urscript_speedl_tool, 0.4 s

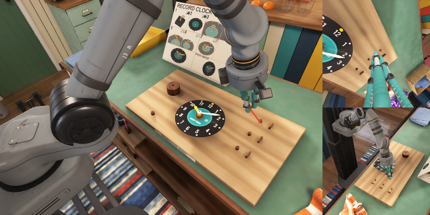R 227 477 449, 25 96 12, 56 -25 79, 13. Base. Camera 1452, -10 70 71, 99 14 0

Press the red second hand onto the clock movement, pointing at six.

speedl(in_tool([0.113, -0.067, -0.093, -0.13, 0.00, 1.17]), a=5)
rq_move(255)
set_base([0.000, 0.000, 0.000])
